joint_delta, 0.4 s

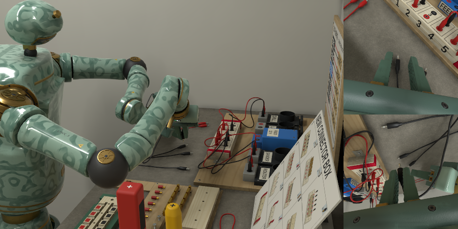R joints 80 36 -55 101 115 -97 12, 549 -82 119, 14 55 -82, -97 24 0, 10. L joints 98 12 -102 110 89 -140 -7, 545 66 56, 75 33 -58, 40 -92 -1, 28. Torso joints 240. Base. Camera 447 -1285 625, 6 94 -34, 100 -7 -3

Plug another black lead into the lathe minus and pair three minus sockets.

R499501500504499501501491 B500500500
